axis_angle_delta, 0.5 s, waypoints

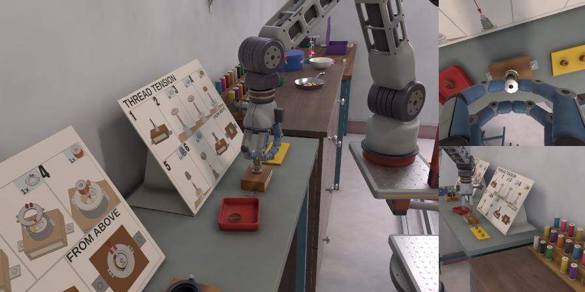R 729 333 74, 0 0 -100, -46 -89 0, 16, tips 19 -16 130, 18 15 130, -18 6 127, -18 -7 127. Base. Camera 729 1150 484, 12 -90 -41, -99 -10 -7

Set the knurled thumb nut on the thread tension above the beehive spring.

position: 0.2 0.3 0.0; rotation: 0.00 -0.01 -1.00 11.5; gripper: 0.1; thumb: 0.0 0.8 -0.4; index: 0.2 -1.3 -0.7; middle: 0.0 -0.5 -0.3; ring: 0.0 0.5 -0.3
base: 0.0 0.0 0.0
